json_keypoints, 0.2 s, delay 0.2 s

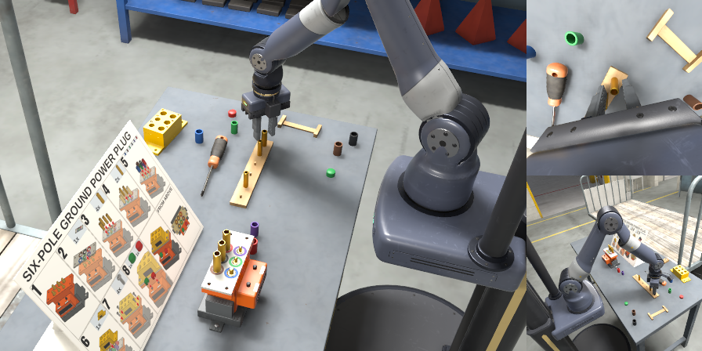R 484 -139 871, -1 1 -100, -71 -71 0, 31. Base. Camera 187 1100 1893, 17 -72 -68, -96 -27 4
{"arm": {"points": [485.1, -140.1, 990.8, 502.6, -121.3, 870.9, 466.4, -157.3, 870.8]}, "base": [0.0, 0.0, 0.000]}

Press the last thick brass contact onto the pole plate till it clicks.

{"arm": {"points": [484.3, -140.8, 988.4, 493.4, -130.5, 868.5, 474.3, -149.5, 868.4]}, "base": [-0.1, 0.0, 0.000]}
